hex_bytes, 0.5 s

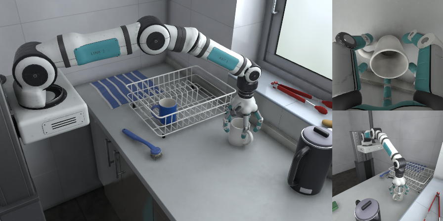R 305 798 1077, 0 100 0, -1 0 100, 103, tips 0 -59 147, 56 -18 146, 35 48 147, -35 48 147, -56 -18 146. Camera 882, 0 56 83, 100 0 0

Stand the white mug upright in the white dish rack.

8038058418008008009258008E480172C8458017E37CA80188074C8018C7838801
